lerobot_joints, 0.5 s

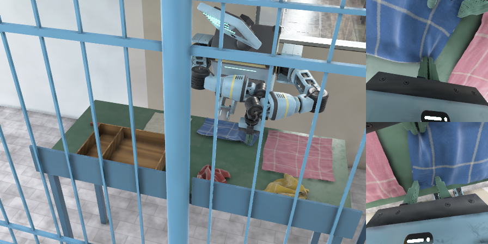R joints 126 -10 -94 84 94 -88 94, 406 138 24, 0 -4 -100, 0 -100 4, 42. L joints 119 31 -88 97 92 -92 -114, 514 129 14, -7 -1 -100, 0 100 -1, 2. Torso joints 340. Base. Camera 2024 281 1170, -78 -25 -58, -31 95 0
{"right_j1.pos": 125.5, "right_j2.pos": -10.4, "right_j3.pos": -93.8, "right_j4.pos": 83.7, "right_j5.pos": 94.2, "right_j6.pos": -88.0, "right_j7.pos": 93.7, "right_grip.pos": 38, "left_j1.pos": 119.0, "left_j2.pos": 31.1, "left_j3.pos": -88.0, "left_j4.pos": 96.9, "left_j5.pos": 91.6, "left_j6.pos": -92.1, "left_j7.pos": -114.0, "left_grip.pos": 2, "t1.pos": 339.5, "forward.pos": 0.0, "left.pos": 0.0, "turn_left.pos": 0.0}

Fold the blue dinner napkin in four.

{"right_j1.pos": 125.7, "right_j2.pos": -12.6, "right_j3.pos": -93.5, "right_j4.pos": 80.4, "right_j5.pos": 95.0, "right_j6.pos": -89.2, "right_j7.pos": 94.9, "right_grip.pos": 46, "left_j1.pos": 118.7, "left_j2.pos": 31.0, "left_j3.pos": -88.2, "left_j4.pos": 96.7, "left_j5.pos": 91.5, "left_j6.pos": -91.9, "left_j7.pos": -114.1, "left_grip.pos": 3, "t1.pos": 339.2, "forward.pos": 0.0, "left.pos": 0.0, "turn_left.pos": 0.0}
